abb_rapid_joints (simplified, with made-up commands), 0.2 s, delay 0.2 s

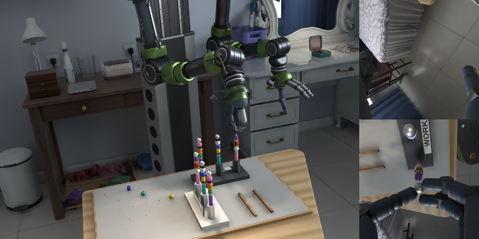R joints -11 2 107 -23 -76 -145, 527 -178 174, 0 0 -100, -90 43 0, 3, tips 0 -11 129, 12 12 131, -12 6 129. L joints 0 -18 119 -2 -100 -3, 438 224 136, 66 0 -76, -75 6 -65, 126, tips 0 75 145, 12 -74 147, -12 -74 147. Torso joints 710. Base. Camera 1346 -957 670, -77 52 -37, 59 81 -9
T_ROB_R: MoveAbsJ [-10.7,2.3,107.3,-22.9,-76.4,-144.8], v10, fine, tool0;
T_ROB_R: g_MoveTo 3.1;
T_ROB_R: Set_thumb [0.0,-11.1,128.6];
T_ROB_R: Set_index [11.5,11.9,130.8];
T_ROB_R: Set_middle [-11.5,6.3,128.7];
T_ROB_L: MoveAbsJ [0.1,-18.0,119.0,-1.9,-99.9,-3.0], v10, fine, tool0;
T_ROB_L: g_MoveTo 126.1;
T_ROB_L: Set_thumb [0.0,75.2,145.4];
T_ROB_L: Set_index [11.5,-74.1,146.5];
T_ROB_L: Set_middle [-11.5,-74.1,146.5];
Set_torso [709.8];
Set_base [0.0,0.0,0.0];

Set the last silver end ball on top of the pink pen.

T_ROB_R: MoveAbsJ [-10.2,1.3,105.9,-22.9,-74.0,-144.3], v40, fine, tool0;
T_ROB_R: g_MoveTo 0.0;
T_ROB_R: Set_thumb [0.0,-8.4,127.4];
T_ROB_R: Set_index [11.5,8.5,128.9];
T_ROB_R: Set_middle [-11.5,6.4,128.7];
Set_base [0.0,-0.1,0.0];
